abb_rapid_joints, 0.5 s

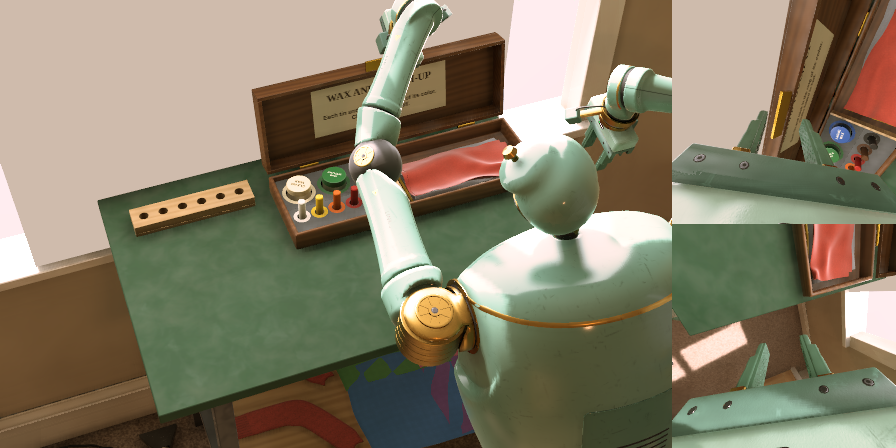R joints 122 60 -66 133 152 -134 35, 447 -239 964, 29 0 -96, 96 -1 29, 44. L joints 122 0 -56 46 91 -120 -13, 756 62 1058, 55 0 -83, -83 1 -55, 45. Torso joints 129. Base. Camera -755 707 2272, 66 -23 -72, -34 -94 -2
T_ROB_R: MoveAbsJ [122.4,59.7,-66.0,133.5,152.4,-134.2,35.2], vmax, fine, tool0;
T_ROB_R: g_MoveTo 43.9;
T_ROB_L: MoveAbsJ [122.0,-0.3,-55.7,45.7,91.1,-119.6,-13.3], vmax, fine, tool0;
T_ROB_L: g_MoveTo 45.4;
Set_torso [129.4];
Set_base [0.0,0.0,0.0];

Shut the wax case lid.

T_ROB_L: MoveAbsJ [120.1,-0.5,-56.4,44.6,88.1,-115.7,-16.0], vmax, fine, tool0;
Set_base [0.0,-0.1,0.0];
